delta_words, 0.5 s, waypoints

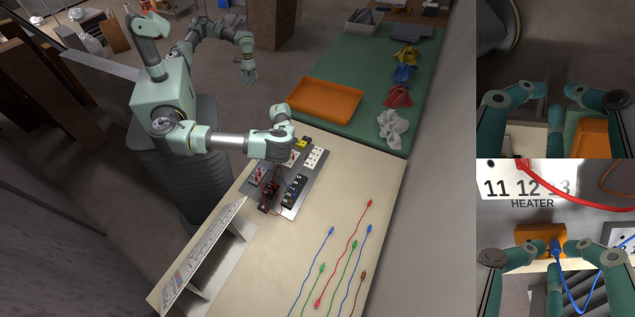R 98 861 674, -7 100 -4, -90 -8 -43, 23, tips 0 -21 147, 17 8 146, -17 8 146. L -10 780 1158, 0 100 -4, -1 4 100, 23, tips 0 20 147, 17 -10 146, -17 -10 146. Base. Camera 947, -8 80 59, 99 10 0

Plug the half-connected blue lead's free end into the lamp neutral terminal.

R left 1 up 3 tipaway 1 tipright 3 open 3t500500500i501501501m499502500 L right 0 close 1t500500500i500500500m500500500 B500500500
